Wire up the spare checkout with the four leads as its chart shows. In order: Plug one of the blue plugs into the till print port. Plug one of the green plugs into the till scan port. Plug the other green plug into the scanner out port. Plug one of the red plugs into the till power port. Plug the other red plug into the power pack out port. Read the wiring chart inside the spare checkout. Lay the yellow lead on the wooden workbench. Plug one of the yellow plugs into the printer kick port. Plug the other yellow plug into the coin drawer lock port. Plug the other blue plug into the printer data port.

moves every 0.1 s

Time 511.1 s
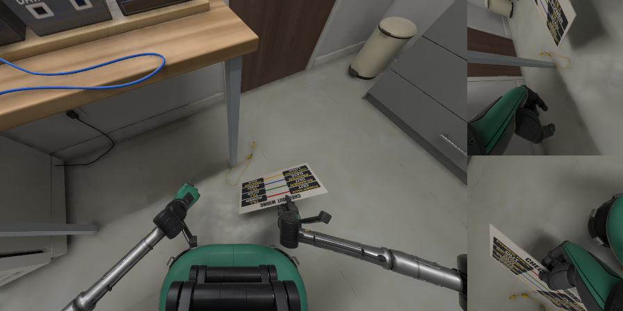C565 R555663278505553585547573451000t515541624i521554625m504553625r488552621l472551609e604577225 L450663279447582520434474430017t515476624i515431626m506457574r490460566l479461560e408586194 E500536

hold
hold
R500502500t504530485 L500502501
R499509500502498501500 L499514510501498500500
R498518501503496502500 L497527520501497501500
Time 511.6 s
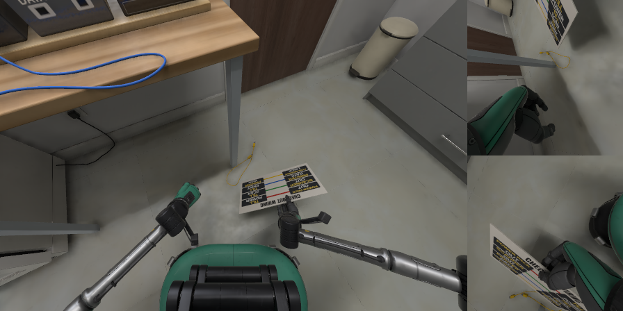C565 R555665278503552585547574453000t515541624i521554625m504553624r488551621l472551609e604578225 L449667282446582519435474429017t515476624i515431626m506457574r490460566l479461560e409587195 E500536

R497524501504495503500 L496539528501497501500
R496525502505495503500 L496544532502497501500
R496526501505495503500 L496546534502496501500
R496527501505494503500 L496546534502496501500
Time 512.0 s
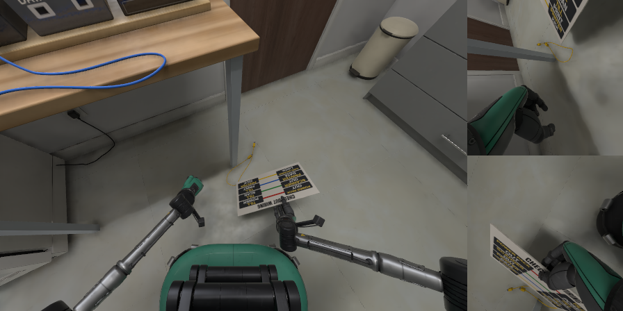C565 R553675279496546589547579461000t515541624i521554625m504553624r488551621l472551609e600581224 L448684295444581518439474425017t515476624i515431626m506457574r490460566l479461560e420594206 E500536

R497526501505494502500 L495546534502496502500
R497525501505494502500 L495546533502497502500
R497523501504495502500 L496540530502497501500
R497521501503496503500 L498532524502498500500
